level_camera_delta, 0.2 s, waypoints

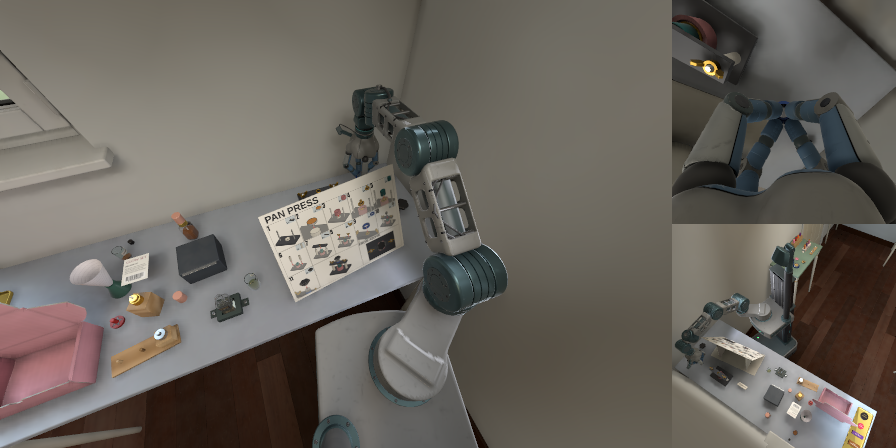R 88 617 679, 0 100 0, 99 0 15, 12, tips 0 -16 155, 15 0 155, 0 15 155, -16 0 155. Base. Head -6 54. Camera 1555, 0 81 58, 100 0 0

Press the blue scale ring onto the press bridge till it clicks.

R454476481500511500488t500503498i492500496m500494497r508500496 B500500500
